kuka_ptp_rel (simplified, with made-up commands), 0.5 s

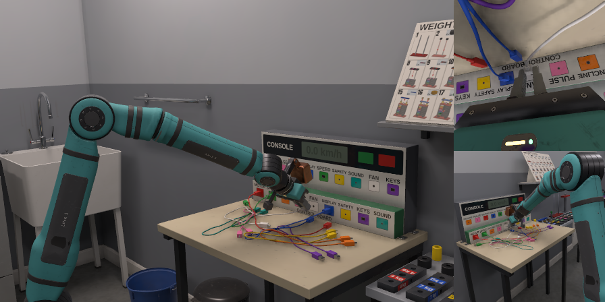R joints 9 13 103 45 27 -60, 904 -66 53, 70 20 -68, -28 96 0, 15. Camera 67 -1405 531, 38 91 -18, 92 -39 -4

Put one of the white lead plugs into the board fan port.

PTP_REL {A1 -0.08, A2 0.25, A3 -0.19, A4 0.76, A5 -0.17, A6 -0.66}
GRIP(0.0)
